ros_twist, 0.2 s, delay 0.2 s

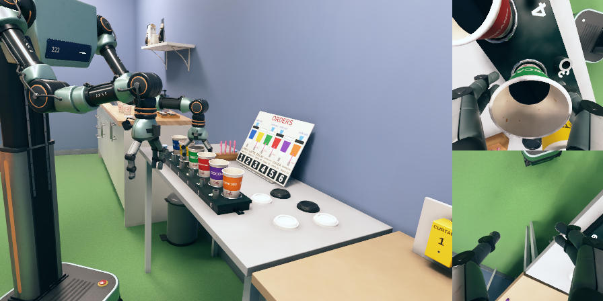R 584 -268 183, 0 0 -100, 19 98 0, 91, tips 0 -55 145, 12 53 147, -12 53 146. L 567 238 82, 0 0 -100, -99 -17 0, 91, tips 0 54 146, 12 -53 147, -12 -53 146. Base. Camera 985 -1016 459, -21 95 -24, 97 24 7

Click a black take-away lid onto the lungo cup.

right_twist: {linear: {x: 0.000, y: 0.000, z: 0.000}, angular: {x: 0.00, y: 0.00, z: 0.00}}
right_gripper: {position: 0.091}
right_thumb: {thumb_x: 0.000, thumb_y: 0.000, thumb_z: 0.000}
right_index: {index_x: 0.000, index_y: 0.000, index_z: 0.000}
right_middle: {middle_x: 0.000, middle_y: 0.000, middle_z: 0.000}
left_twist: {linear: {x: -0.003, y: 0.001, z: 0.157}, angular: {x: 0.00, y: 0.00, z: 0.00}}
left_gripper: {position: 0.092}
left_thumb: {thumb_x: 0.000, thumb_y: 0.000, thumb_z: 0.000}
left_index: {index_x: 0.000, index_y: 0.000, index_z: 0.000}
left_middle: {middle_x: 0.000, middle_y: 0.000, middle_z: 0.000}
cmd_vel: {linear: {x: 0.000, y: 0.000}, angular: {z: 0.00}}
